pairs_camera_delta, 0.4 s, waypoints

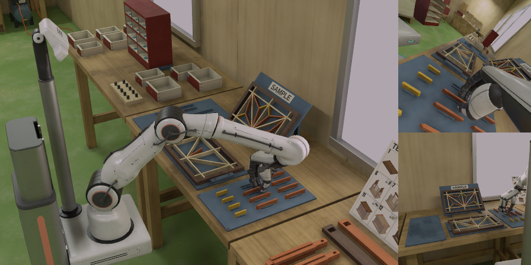R 227 199 2014, -3 81 59, -45 -54 71, 12, tips 21 50 176, 34 83 178, 9 83 178, -14 57 93, -30 55 85. Base. Camera 1233, -2 -86 -51

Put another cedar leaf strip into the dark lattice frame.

position x=+0 y=+0 z=+0 grip=-9 thumb thumb_x=+0 thumb_y=+4 thumb_z=+0 index index_x=+0 index_y=-4 index_z=+0 middle middle_x=+0 middle_y=-6 middle_z=+0 ring ring_x=+0 ring_y=+0 ring_z=+0 little little_x=+0 little_y=+0 little_z=-1
